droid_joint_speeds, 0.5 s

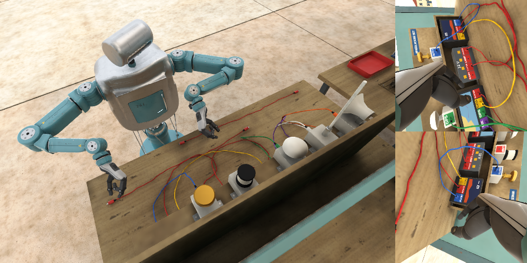R joints 95 69 -90 129 30 -62 12, 554 -303 146, 55 -52 -65, 68 73 -1, 13, tips 16 27 125, 15 66 126, 6 43 74. L joints 98 52 -86 136 31 -88 21, 524 218 186, 54 56 -63, -72 70 0, 13, tips 16 -27 124, 15 -66 125, 6 -43 74. Torso joints 239. Base. Camera 1005 -72 995, -54 22 -81, 46 88 -7

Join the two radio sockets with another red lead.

[-0.02, -0.12, -0.07, 0.08, -0.20, -0.68, 0.47, 0.87, 0.000, 0.000, 0.000, 0.000, 0.000, 0.000, 0.000, 0.000, 0.000, -0.14, 0.41, -0.12, 0.01, -0.23, -0.14, 0.24, 0.87, 0.000, 0.000, 0.000, 0.000, 0.000, 0.000, 0.000, 0.000, 0.000, 0.000, 0.000, 0.000, 0.000]
